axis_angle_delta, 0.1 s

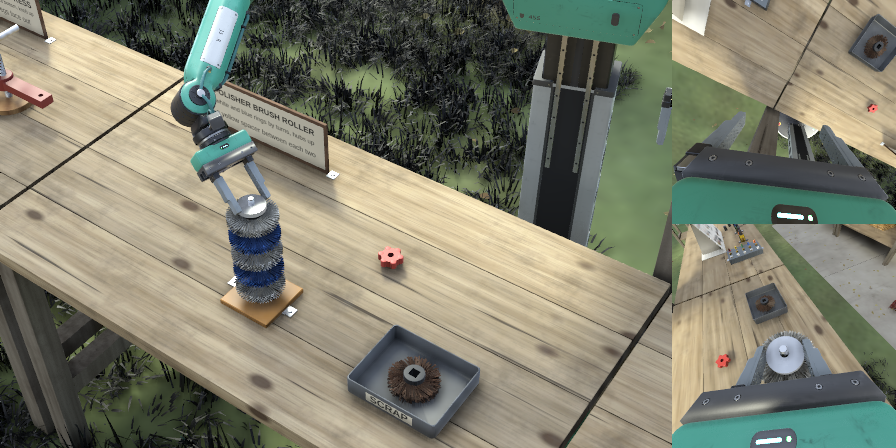R 580 -497 260, 43 66 -61, 84 -54 0, 53. L 475 249 486, 0 0 -100, 0 -100 0, 110. Camera 1862 149 1518, -69 -26 -68, -32 95 -3

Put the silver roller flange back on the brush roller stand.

right position: 0.0 0.0 0.0; rotation: -0.71 0.64 0.29 0.1; gripper: 7.8
left position: 0.0 0.0 0.0; rotation: -0.53 -0.84 0.06 0.1
